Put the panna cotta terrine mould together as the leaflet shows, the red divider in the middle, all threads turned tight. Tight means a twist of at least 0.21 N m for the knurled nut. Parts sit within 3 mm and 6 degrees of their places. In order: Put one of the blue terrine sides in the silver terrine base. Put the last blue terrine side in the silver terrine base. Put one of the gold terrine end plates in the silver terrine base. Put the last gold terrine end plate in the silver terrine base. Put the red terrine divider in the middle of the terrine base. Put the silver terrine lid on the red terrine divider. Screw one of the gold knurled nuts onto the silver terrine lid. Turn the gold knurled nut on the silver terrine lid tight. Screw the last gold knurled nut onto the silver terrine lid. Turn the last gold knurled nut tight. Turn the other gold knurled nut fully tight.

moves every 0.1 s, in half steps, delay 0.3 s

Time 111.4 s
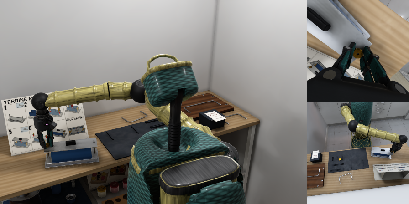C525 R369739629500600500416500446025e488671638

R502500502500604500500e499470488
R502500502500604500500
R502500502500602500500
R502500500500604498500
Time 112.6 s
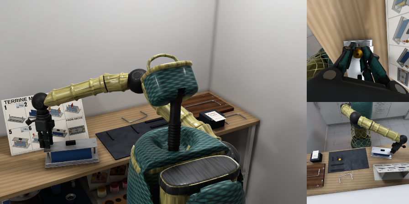C525 R368739630500600499524501597025e485654629

R502502500500608498500
R502502500500604498500e485468460
R502502500502596498500
R502502500502588498500e492488481
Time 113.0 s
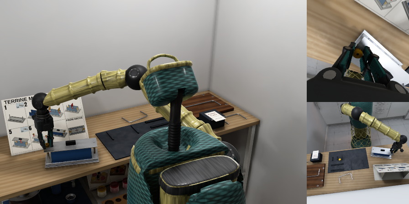C525 R368739630499600500588501547025e483647622

R502502500502586498500e497500497
R502502500500586498500e500504502
R502502500500586498500e501506506
R502502500500584498500e507518521
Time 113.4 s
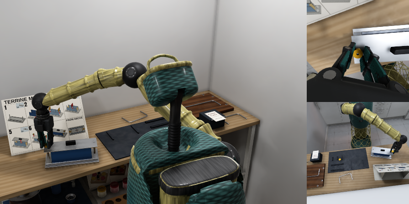C525 R369739630500600500597500477025e481641616

R502502500500576500500e512528534
R502502500498566500500
R500502500498548500500
R500502500500522498500
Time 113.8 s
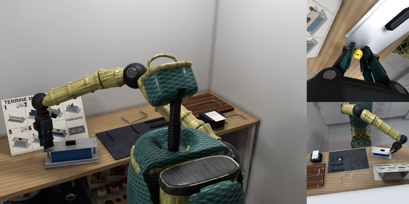C525 R369739630500600501563500422025e482643618

R500502500500506498500
hold
hold
R500500500500500500500
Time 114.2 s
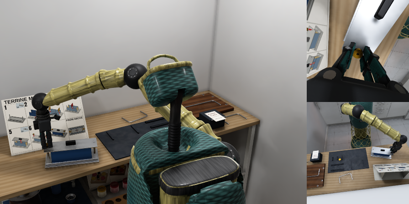C525 R369739629500600500538500408025e482644619

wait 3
R500500500500482500511e506516517
R500502500500464500500e512530534
R500502502500442500500
R500500500500422500500
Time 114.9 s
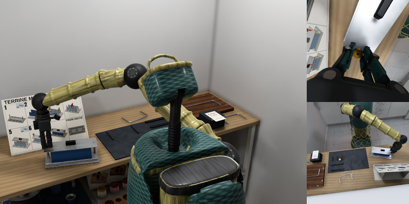C525 R369739629500600500538500407025e482644619

R499500496500406500500
R500498500500398500500
R500500502500396500500
R500500500500396500500
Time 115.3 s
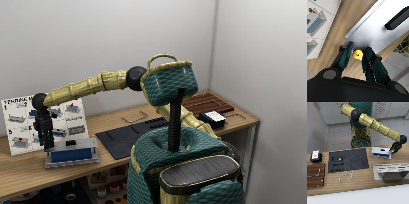C525 R369739630500600500573500432036e484650625

R500500498500396500500
R502500500500396500500
R500500500500398500500
R500500498500398500500
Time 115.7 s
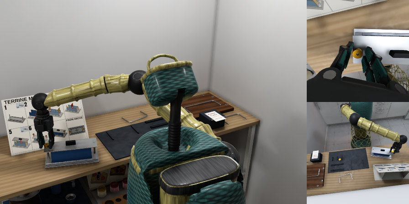C525 R369739630500600500600500504036e486657631

R500500498500396500500e506538519
R500500500500396500500
R500500502500398500500
R500500500500398500500
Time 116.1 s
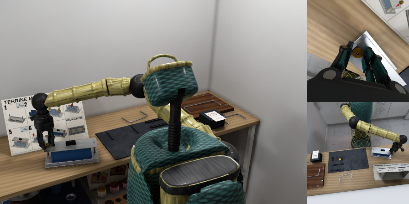C525 R369739629500600500567500574036e487663635

R500500498500396500500
R500500500500396500500
R500500500500398500500
R500500498500398500500
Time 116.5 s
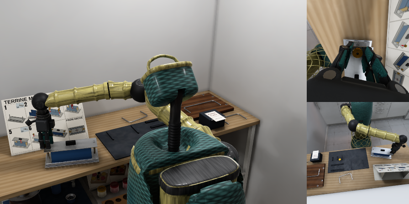C525 R369739630500600500493500600036e488670638

R500500498500398500500
R500500500500400500500
R502500500500402500500
R500500500500402500500
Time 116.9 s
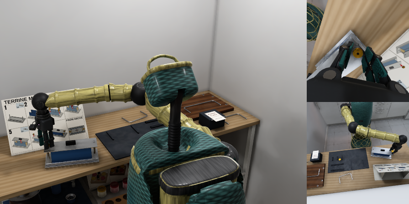C525 R369739629500600500424500565036e488675640

R500500500500402500500
R500500500500402500500
R500500500500402502500
R500500500500406502500
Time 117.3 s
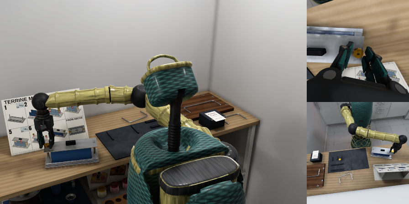C525 R369739630500600500400500494036e488679641

R500500500502414500500
R500500500502426500500
R500500498500438500500
R502498500500460500500
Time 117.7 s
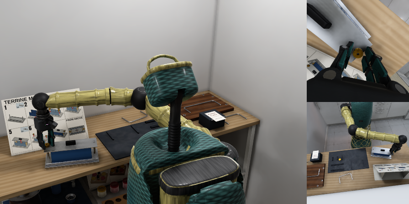C525 R369739630500600499431499428036e488682642

R500500500500484500500
R500500500
hold
hold
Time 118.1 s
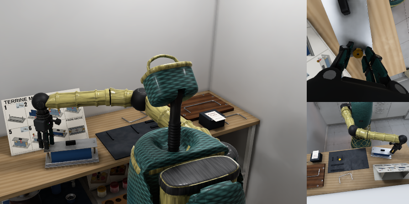C525 R369739630500600500470500404036e488683642

hold
R500500500500500500481
hold
hold
hold
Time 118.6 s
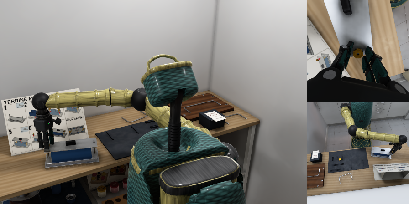C525 R369739630500600500472500404036e488683642

R500500500500506500500
R502500500500518500500
R502500500500536500500
R502500500500562500500
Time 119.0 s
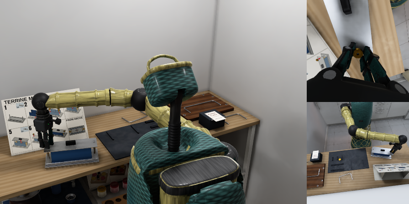C525 R369739629500600500472500404025e488683642

R502500498500580500500e499478496
R502500500500592498500
R502500500500598498500e498474492
R502500500500598500500
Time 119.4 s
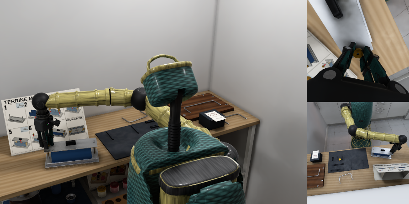C525 R369739629500600500446500416025e488682642

R502500500500598500500
R502500500500602498500
R502500500500604500500
R502500500500604500500
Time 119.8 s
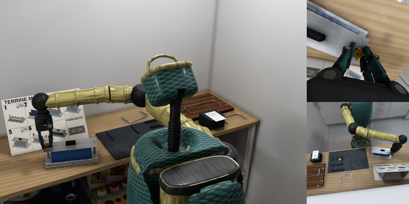C525 R369739629500600500404500473024e488677640

R502500500500604498500
R502500500500604498500
R502500500500604500500
R502500500500604500500
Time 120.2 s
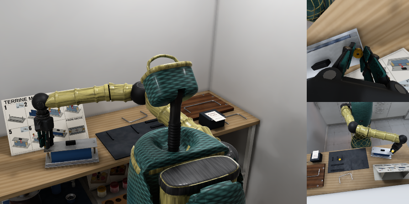C525 R369739629500600500413500549024e488673639

R502500500500604498500
R502500500500604498500
R502500500500604500500e497470486
R502500500500604500500
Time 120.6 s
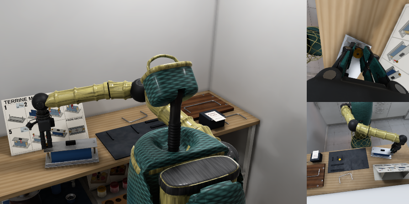C525 R369739630500600500474500597024e488669637

R502502500500604498500
R502502500498604498500
R502502500500604500500
R502502498500604500500
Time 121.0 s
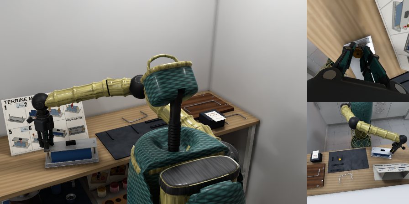C525 R369739630500600500551500586024e487663635

R502502498500604498500e492466475
R502502498500606498500
R502502498500608498500
R502502500502606498500
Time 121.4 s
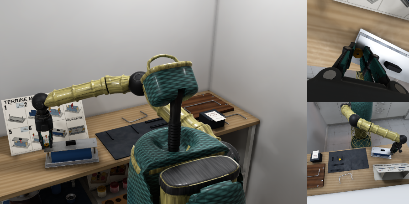C525 R369739630499600500597501524024e486657631

R502502500502596498500
R502502500500584498500
R502502500500572498500
R502502500500558498500
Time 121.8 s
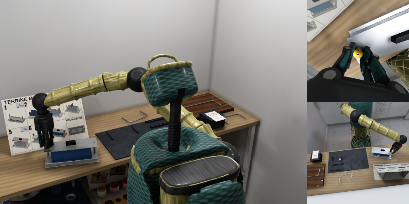C525 R369739630499600500584500446024e485650626

R502502498500534498500
hold
R502502500500502498500
hold
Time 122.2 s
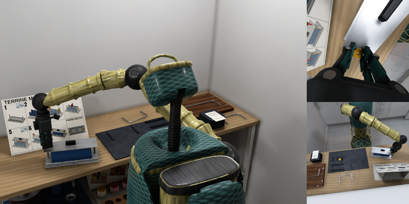C525 R369739630499600500543500410024e483646621

R500500500500500500500
hold
hold
hold
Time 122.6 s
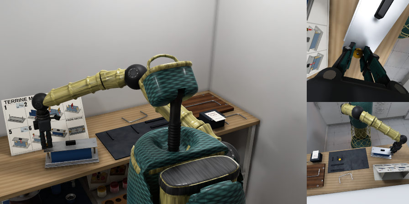C525 R368739630500600500538500408024e483645621

R502500500500484500511
R502502500500464500500
R502502498500442500500
R500500498500422500500
R500500498500406500500
R500500500500398500500
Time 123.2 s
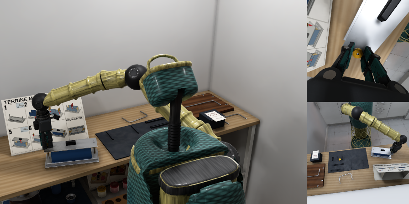C525 R369739630500600500550500413034e483647622

R500500502500396500500
R500500500500396500500
R500500498500396500500
R500500500500396502500
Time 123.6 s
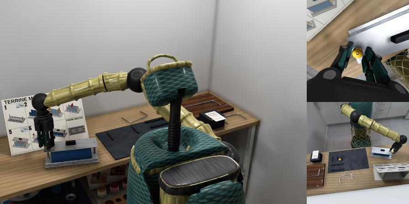C525 R369739629500600500594500465036e485653628

R500500500500398502500
R500500500500398500500
R500500498500396500500
R500500500500396500500
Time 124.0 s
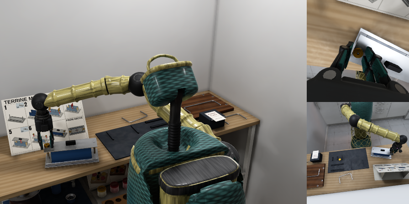C525 R369739629500600500590500543036e487660633

R500500502500398500500
R500500500500398502500
R500500498500398502500
R500498500502398500500
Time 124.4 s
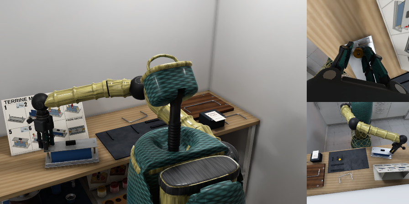C525 R369739629500600500532500595036e487666636

R500500500502396500500
R500500498500396500500
R500500498500398500500
R500500500500400500500
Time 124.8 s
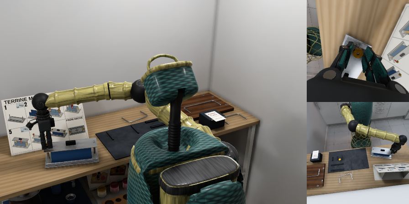C525 R369739630500600500455500590036e488671638

R500500500500402500500
R500500500500402500500
R502500500502402500500
R500500500500402500500
